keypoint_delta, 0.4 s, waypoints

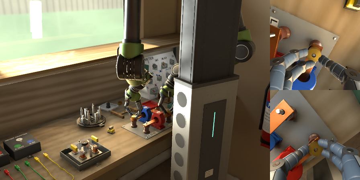R 185 631 1425, 6 100 1, 99 -6 15, 18, tips 0 -19 145, 12 15 146, -12 18 147. L -11 630 1371, 5 100 -2, -88 5 47, 12, tips 0 16 143, 12 -21 146, -12 -6 144. Base. Camera 702, 0 33 94, 100 1 0

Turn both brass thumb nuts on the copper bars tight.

R502500502516498505480500487t500529485i500482492m500473487 L499500497510500493489501504t500478490i500533482m500504499 B500500500
